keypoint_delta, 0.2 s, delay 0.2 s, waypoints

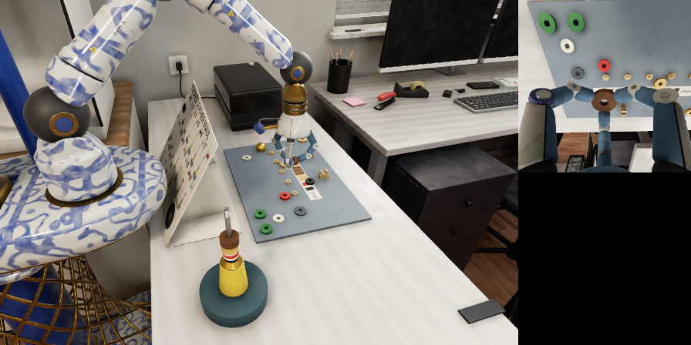R 84 480 732, 1 100 0, 27 -1 96, 30, tips 0 -24 132, 20 11 132, -19 11 132. Base. Camera 607, -1 57 82, 100 1 0

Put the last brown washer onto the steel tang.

R468444419500499513495500484t500503499i496498498m504498498 B500500500
